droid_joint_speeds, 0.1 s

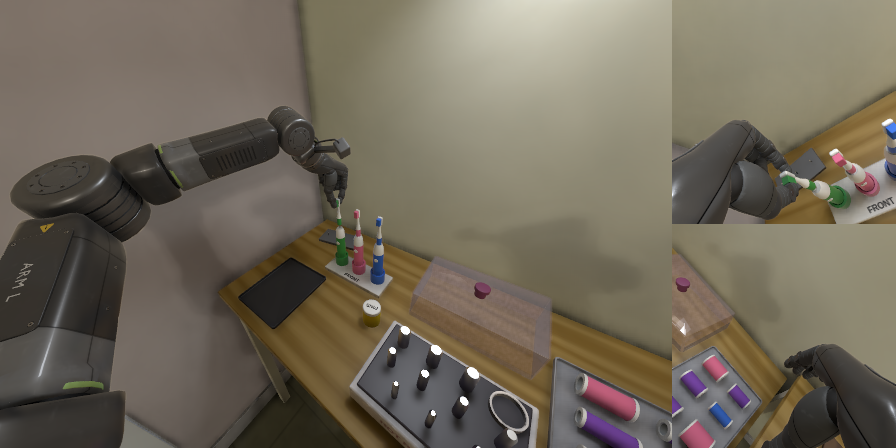R joints 62 82 -8 125 -92 100 -144, 380 -374 258, 0 0 -100, 100 0 0, 96, tips 15 -12 123, 21 106 124, 4 106 125, -13 107 122, -28 104 102. L joints 129 47 -109 83 93 -61 26, 630 264 229, 2 0 -100, -98 19 -2, 2, tips 15 -34 124, 16 -58 125, 7 -45 63, -10 -43 55, -22 -42 51. Torso joints 181. Base. Head 24 25. Camera 162 37 502, 75 38 -55, 41 -91 -7

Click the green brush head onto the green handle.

[0.00, 0.00, 0.00, 0.00, 0.00, 0.00, 0.00, 0.00, 0.000, 0.000, 0.000, 0.000, 0.000, 0.000, 0.000, 0.000, 0.000, 0.000, 0.000, 0.000, 0.000, 0.000, 0.000, 0.00, 0.00, 0.00, 0.00, 0.00, 0.00, 0.00, 0.99, 0.004, -0.016, -0.002, 0.005, 0.019, -0.009, 0.000, 0.000, 0.000, 0.000, 0.000, 0.000, 0.000, 0.000, 0.000, 0.000, 0.000, 0.000, 0.00, 0.00, 0.00]
